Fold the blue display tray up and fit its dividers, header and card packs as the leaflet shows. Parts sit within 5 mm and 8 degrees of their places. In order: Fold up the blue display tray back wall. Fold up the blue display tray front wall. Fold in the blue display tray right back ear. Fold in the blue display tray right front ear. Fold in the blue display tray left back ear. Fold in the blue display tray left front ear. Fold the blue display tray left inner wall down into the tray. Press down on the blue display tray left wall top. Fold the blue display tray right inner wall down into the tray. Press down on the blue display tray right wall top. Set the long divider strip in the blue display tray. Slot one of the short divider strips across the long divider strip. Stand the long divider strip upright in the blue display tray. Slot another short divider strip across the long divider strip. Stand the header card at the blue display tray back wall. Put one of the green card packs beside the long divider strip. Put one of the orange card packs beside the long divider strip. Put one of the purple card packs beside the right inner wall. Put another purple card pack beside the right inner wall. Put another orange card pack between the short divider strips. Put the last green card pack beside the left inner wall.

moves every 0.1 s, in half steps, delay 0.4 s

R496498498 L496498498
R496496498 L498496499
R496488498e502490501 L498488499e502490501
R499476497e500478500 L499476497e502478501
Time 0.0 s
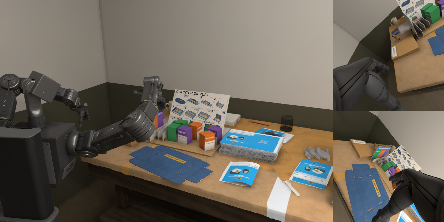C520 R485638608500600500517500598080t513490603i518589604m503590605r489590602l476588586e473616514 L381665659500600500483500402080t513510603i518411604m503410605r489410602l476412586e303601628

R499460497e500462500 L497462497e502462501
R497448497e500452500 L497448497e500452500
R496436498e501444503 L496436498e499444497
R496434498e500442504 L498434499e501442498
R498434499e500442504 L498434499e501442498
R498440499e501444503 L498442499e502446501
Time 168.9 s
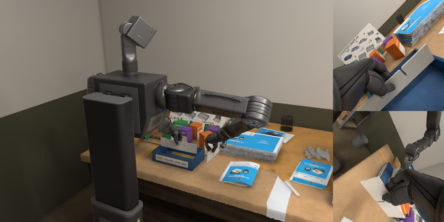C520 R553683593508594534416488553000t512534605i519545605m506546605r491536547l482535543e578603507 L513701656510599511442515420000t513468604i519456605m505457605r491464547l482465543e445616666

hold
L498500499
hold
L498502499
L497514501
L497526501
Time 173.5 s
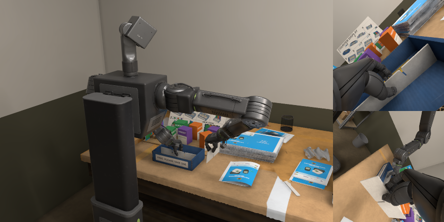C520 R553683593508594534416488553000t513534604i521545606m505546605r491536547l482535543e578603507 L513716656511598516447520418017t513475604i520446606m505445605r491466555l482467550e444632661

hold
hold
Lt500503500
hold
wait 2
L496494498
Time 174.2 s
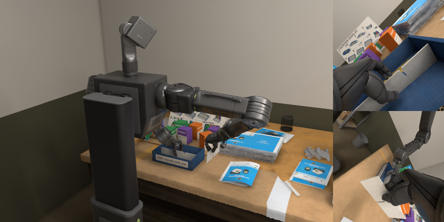C520 R553683593508594534416488553000t513534604i521545606m505546605r491536547l482535543e578603507 L513716656511598516447520418038t513486604i520435606m505434605r491466555l482467550e444632661

Ri498495498 L496484498
L496474498
L496470498
L496468498
L497468497e502478510
L498454499e499472513
L498432499e496456520
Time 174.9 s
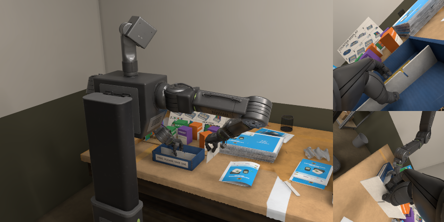C520 R553683593508594534416488553000t512534604i520545605m505546605r491536547l482535543e578603507 L513714656511598517447520418039t513487604i520435606m505434605r491466555l482467550e443631662

L480414507e475444529
L449406518501500503500e450432538
L415414532503500503500e420428541
L389428543502500505500e394434536
L373444549502500505500e380436528
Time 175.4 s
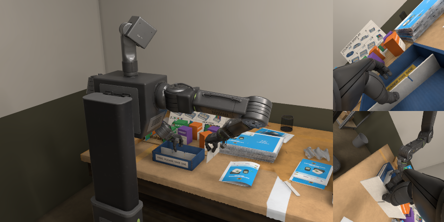C520 R553683593508594534416488553000t512534604i520545605m505546605r491536547l482535543e578603507 L513705656511598516447520418039t513487604i520435606m505434605r491466555l482467550e442624665

L368454552502500505500e367440518
R484488517 L366460553502500505500e351454503
R461472547499498497500 L364462552502500505500e327476483
R433466578498498495500e539494590 L364464552502500505500e309494460
R410476597e542508623 L363466554502502505500e308494440
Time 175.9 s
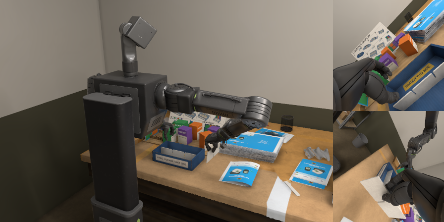C520 R552683593508594534416488553000t512534604i520545605m505546605r491536547l482535543e578603507 L495690663509598518446520418039t513487604i520435606m505434605r491466555l482467550e422611672

R395494606500498496500e537534641 L360468555504502506500e317494420
R389510610 L360466555504500506500
R388520609 L362466551504500506500
R389526610504500500500 L365466550504500506500
R394534610 L365466550
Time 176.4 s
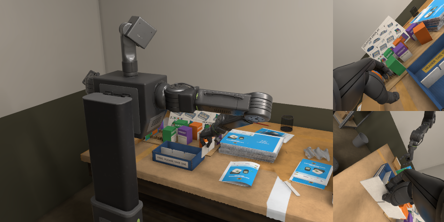C520 R543679605510594532415492552000t512534604i520545605m505546605r491536547l482535543e585603524 L469683673505598519445519419039t513487604i520435606m505434605r491466555l482467550e386607664

R398538611 L364464552502500505500
R404544612503500497500 L364464552502500505500
R410550612 L366464553504502506500
R416556614502500496500 L366464551504502506500
R422560615502500496500e418550624 L366464551505502509500e461484412
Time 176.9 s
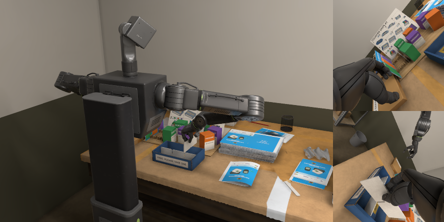C520 R522684627511594533414492551000t512534604i520545605m505546605r491536547l482535543e583618554 L441676684501598521444518419039t513487604i520435606m505434605r491466555l482467550e358603642

R438552598 L389468543506500507500
R461534562 L428478527
hold
hold
hold
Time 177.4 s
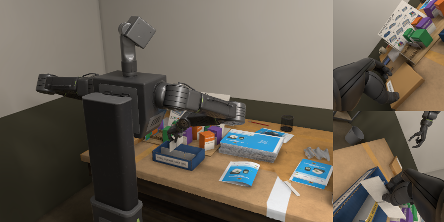C520 R504695650512594533414494551000t512534604i520545605m505546605r491536547l482535543e569630579 L415669695498597523442517420039t513487604i520435606m505434605r491466555l482467550e347600622

hold
hold
hold
hold
L503498497
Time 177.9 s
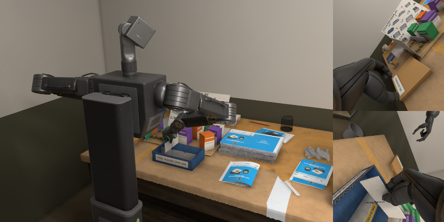C520 R501698655513593534414494551000t512534604i520545605m505546605r491536547l482535543e566632582 L408667697496597524442518420039t513487604i520435606m505434605r491466555l482467550e347599620

L504498495
hold
hold
hold
R503502499
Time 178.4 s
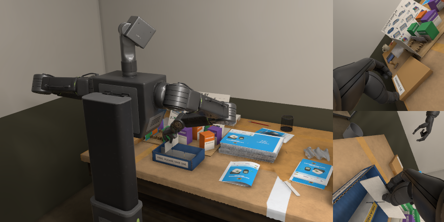C520 R501698656513593534414494551000t512534604i520545605m505546605r491536547l482535543e566632582 L408667697496597524442518420039t513487604i520435606m505434605r491466555l482467550e347599620

R503504499502498501500
R503508497
R503510497
R503516497
R501520498
R499524497
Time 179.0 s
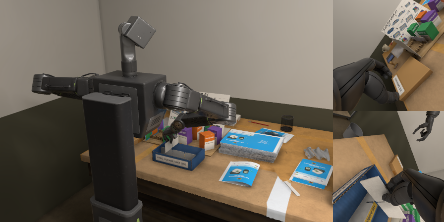C520 R501698656513593534414494550000t512534604i520545605m505546605r491536547l482535543e566632582 L408668697496597524442518420039t513487604i520435606m505434605r491466555l482467550e347599620

R499524497
R502518496
hold
hold
R501500498
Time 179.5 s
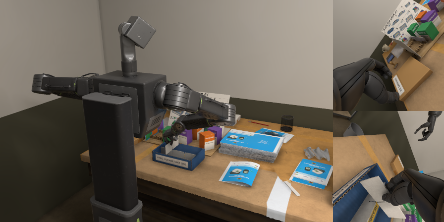C520 R501702656513593534414493550000t512534604i520545605m505546605r491536547l482535543e565634582 L408668697496597524442518420039t513487604i520435606m505434605r491466555l482467550e347599620

hold
hold
R499516497
R499534497500502500500
R500546496
R499548497
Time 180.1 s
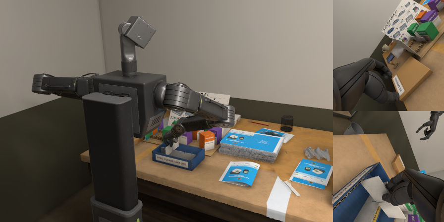C520 R501704656513593534414493550000t512534604i520545605m505546605r491536547l482535543e565635582 L408668697496597524442518420039t513487604i520435606m505434605r491466555l482467550e347599620

R500544496502502501500
R500538496
R500524496
R499512497
hold
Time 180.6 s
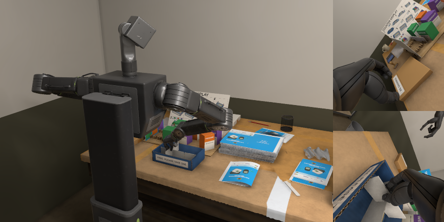C520 R501712656513593534414493551000t512534604i520545605m505546605r491536547l482535543e562639581 L408668697496597524442518420039t513487604i520435606m505434605r491466555l482467550e347599620

hold
hold
Rt501507498i500496499
Rt500502499i500499499m500499499
Rt500499500i500501500m500501500
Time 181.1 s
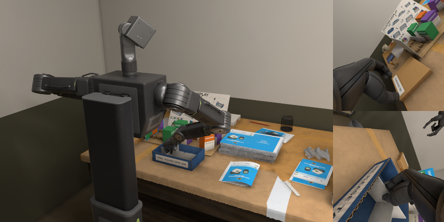C520 R501715656513593534414493551000t512534605i520545605m505546605r491536547l482535543e560641581 L408668697496597524442518420039t513487604i520435606m505434605r491466555l482467550e347599620

Rt500499500m500502500
Rt500499500i500502500m500502500
Rt500498500i500503500m500503500
Rt500494500i500506500m500505500r500499501l500499501
Rt500494500r500499504l500500502
Ri500504500m500503500r500499503l500499503
Rr500499505l501498503
R502494496r500499504l501498504
R501470498r500499504
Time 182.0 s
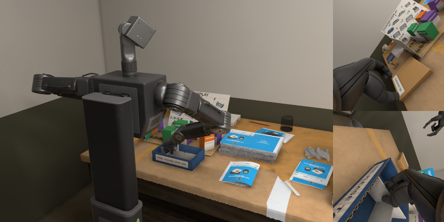C520 R501715656513593534414493551009t512529605i520550605m505551605r491535548l482535543e560642581 L408668697496597524442518420039t513487604i520435606m505434605r491466555l482467550e347599620

R501440498r500500502l500500503
R501414498r500500502
R504402502r500500501
R519404517
R539416538499500502500
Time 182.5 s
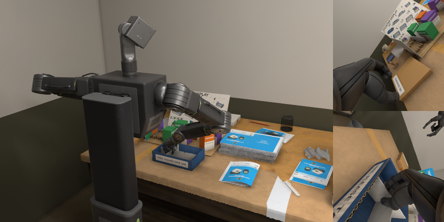C520 R501713656513593535414493551014t512526605i520553605m505553605r491534554l482533549e562640581 L408668697496597524442518420039t513487604i520435606m505434605r491466555l482467550e347599620

R557432556498500504500
R565446564
R551462549e505428535
R532478526
R514490508
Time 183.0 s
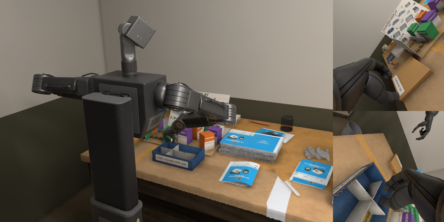C520 R504696659513593534414493551014t512526605i520553605m505553605r491534556l482533550e568628584 L408667697496597524442518420039t513487604i520435606m505434605r491466555l482467550e347599620

hold
hold
hold
B502502500
B507509500
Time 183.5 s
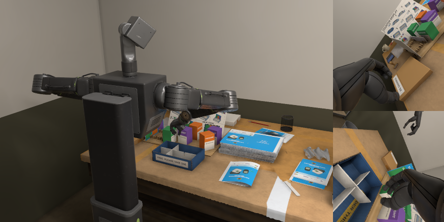C520 R512690667511593534415492551014t512526605i520553605m505553605r491534556l482533550e568619588 L408668697496597524442518420039t513487604i520435606m505434605r491466555l482467550e347599620

B516519500
B524529499
B531538499
B537545500
B541549500
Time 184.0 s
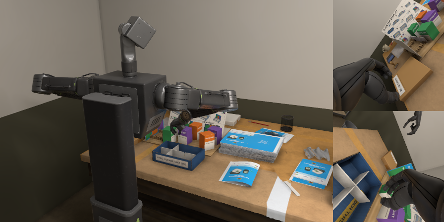C520 R512690669511593534415491551014t512526605i520553605m505553605r491534556l482533550e567618592 L408667699496597525442518420039t513487604i520435606m505434605r491466555l482467550e345599625

B543551499
B542551499
B540548500
B536543500
B531537499
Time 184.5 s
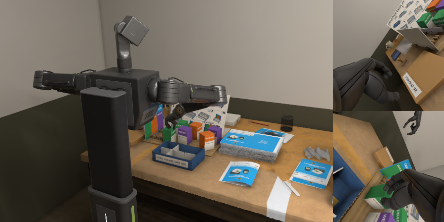C520 R502690696511593534415492551014t512526605i520553605m505553605r491534556l482533550e557618620 L398668727496597524442517420039t513487604i520435606m505434605r491466555l482467550e336599653

B524529499
R503496493502500501500 B516519500
R501496492 B507509500
hold
hold
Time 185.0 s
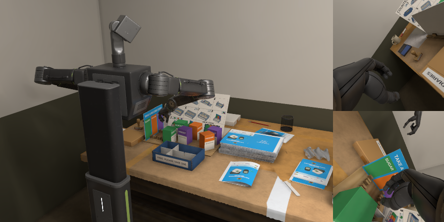C520 R493690724512593534415492552014t512526605i520553605m505553605r491534556l482533550e549619645 L389668755496597524442517421039t513487604i520435606m505434605r491466555l482467550e327599679

hold
hold
hold
hold
hold
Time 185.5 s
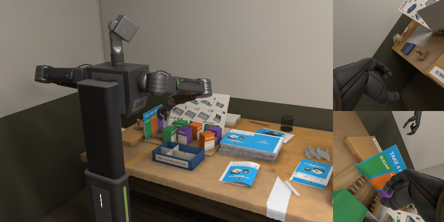C520 R492690727511593535415491552014t512526605i520553605m505553605r491534556l482533550e548619648 L388667757496597525442518421039t513487604i520435606m505434605r491466555l482467550e326599681

L500496494
hold
hold
hold
hold
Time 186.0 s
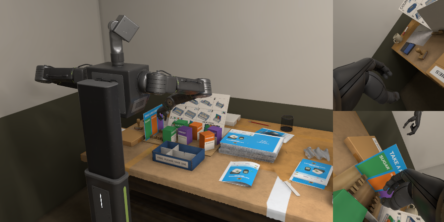C520 R491690728511593534415491552014t512526605i520553605m505553605r491534556l482533550e547619648 L388668758496597524442518421039t513487604i520435606m505434605r491466555l482467550e326599682

hold
R524518516499498502500
R546538541e478498528
R564562561501500503500e466544520
R565574562503500503500e457590504
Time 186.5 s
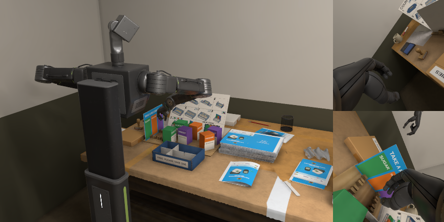C520 R491690728511593534415491552014t512526605i520553605m505553605r491534556l482533550e547619648 L388668758496597524442518421039t513487604i520435606m505434605r491466555l482467550e326599682

R548560541
R527538518
R512514503
hold
hold
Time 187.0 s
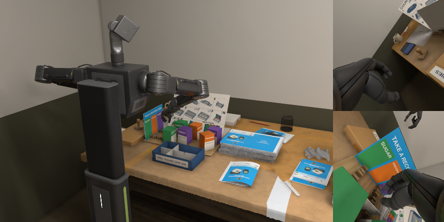C520 R500699737510594534414490551014t512526605i520553605m505553605r491534556l482533550e541627651 L388668759496597524442518421039t513487604i520435606m505434605r491466555l482467550e326599682

hold
R500518500
R500534500499500502500
R500546500
R500546500
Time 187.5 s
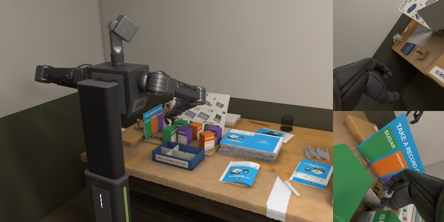C520 R502703738509593535414489551014t512526605i520553605m505553605r491534556l482533550e540630650 L388668758496597524442518421039t513487604i520435606m505434605r491466555l482467550e326599682

R501542498
R499538497
R502526496
hold
hold
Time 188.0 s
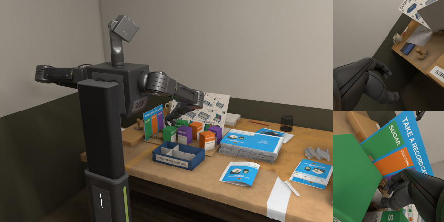C520 R502710739508594534414489551014t512526605i520553605m505553605r491534556l482533550e535637650 L388668758496597524442518421039t513487604i520435606m505434605r491466555l482467550e326599682

hold
hold
Rt500504500i500497500m500498500
R499498497t500506500i500495500m500496500
Ri500495500m500496500
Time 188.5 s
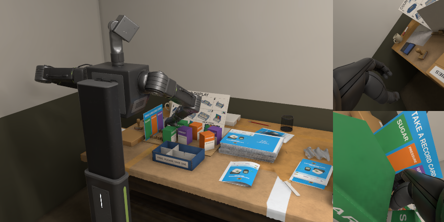C520 R502714739508594534415489551014t512526605i520553605m505553605r491534556l482533550e533640650 L388668758496597524442518421039t513487604i520435606m505434605r491466555l482467550e326599682

Rt500506500i500495500m500495500
Rt500505500i500495500m500495500
Rt500505500i500494500m500495500
Rt500502499i500497500m500499500
Rt501507497i499498498m500498498r500500499l500500499
Rt502512495i498496497m500497497r500500498l500500498
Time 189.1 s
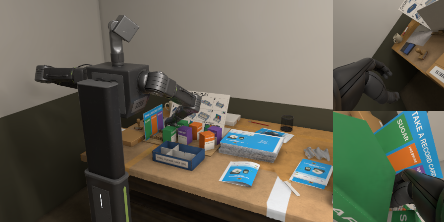C520 R502714739508594534415489551002t512532605i520547606m505548605r491534556l482533550e533640650 L388668758496597524442518421039t513487604i520435606m505434605r491466555l482467550e326599682

Rt502514494i498495497m499495497r500500497l501500498
Rt502512496l501501498
Ri499494498r500500498l501501498
R501494498r500500498
R501474498r500500498l500500498
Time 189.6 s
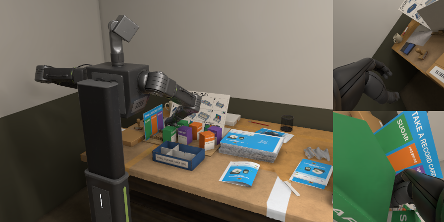C520 R502714739508594534415489551000t512535604i520546605m506546605r491534554l482533549e533640650 L388668758496597524442518421039t513487604i520435606m505434605r491466555l482467550e326599682

R501448498
R502422496502500501500r500500498l500500498e544440503
R502402496503500503500e549426501
R499382491t501511496r500501498l500500498
R496370483
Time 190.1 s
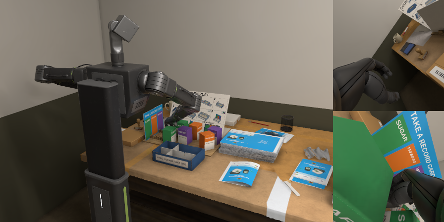C520 R502711739508594534415489551000t512535604i520546605m505546605r492534551l482534546e535638650 L388668758496597524442518421039t513487604i520435606m505434605r491466555l482467550e326599682

R492376458
R491394427
R501426394r500501499l500501499e562406445
R514454372
R530476361497500501500
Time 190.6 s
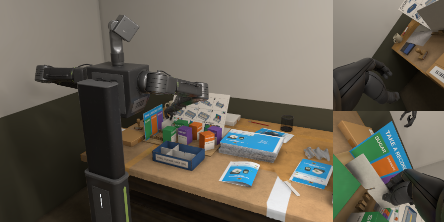C520 R502689737508593536415487551000t512535604i520546605m505546605r492535548l482534543e546619649 L388668758496597524442518421039t513487604i520435606m505434605r491466555l482467550e326599682

R538488356
R544498358
R547508359
R547520361
R546528363
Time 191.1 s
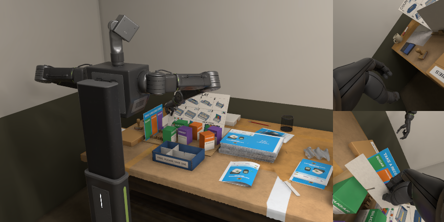C520 R505679714508593536415487551000t512535604i520546605m505546605r492535548l482535543e559607633 L388668758496597524442518421039t513487604i520435606m505434605r491466555l482467550e326599682

R543538364e512498377
R542546366e502510375
R542554368e493520371
R541560370e482528371
R538564373
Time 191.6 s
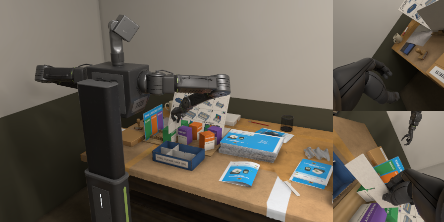C520 R515683687507593536415487551000t512535604i520546605m505546605r492535548l482535543e565606607 L388668758496597524442518421039t513487604i520435606m505434605r491466555l482467550e326599682

R536564381
R528548412
hold
hold
hold
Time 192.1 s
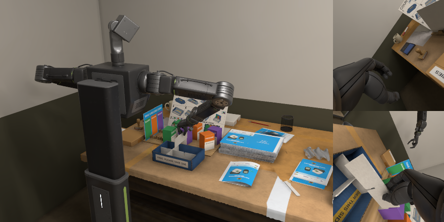C520 R523694662507593535415487551000t512535604i520546605m505546605r492535548l482535543e562610583 L388667758496597524442518421039t513487604i520435606m505434605r491466555l482467550e326599682

hold
R499500497
R500502496499502497500
R500508496495502496500
R500512496
